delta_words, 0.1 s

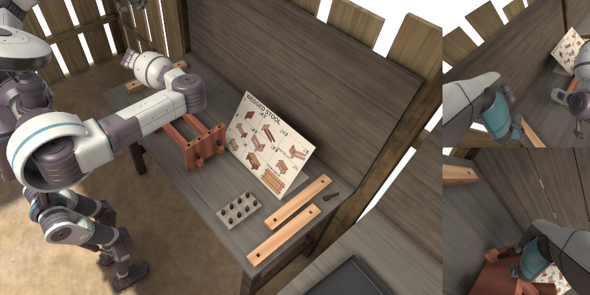R -251 1146 1228, 30 89 -33, 79 -4 62, 17, tips 22 33 153, 22 87 155, 9 54 93. L -396 812 1396, 0 100 0, -97 0 -23, 19, tips 24 -31 133, 26 -86 135, 8 -54 93. Base. Camera 1323, 0 79 61, 100 0 0

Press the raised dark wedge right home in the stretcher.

R right 3 down 14 near 5 tipnear 1 tipleft 1 close 3t498500500i501493500m500500500 L right 2 up 1 away 1 open 1t500500500m500500500 B500500500
